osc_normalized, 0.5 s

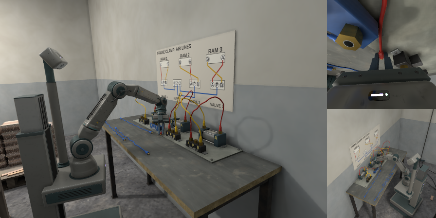R 556 78 23, -19 -45 -87, 92 -39 1, 14. Base. Camera 227 -1091 429, 29 94 -20, 95 -30 -4

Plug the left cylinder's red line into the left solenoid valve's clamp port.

[-0.057, 0.030, 0.249, 0.006, -0.011, -0.008, 1.00, 0.000, 0.000, 0.000]
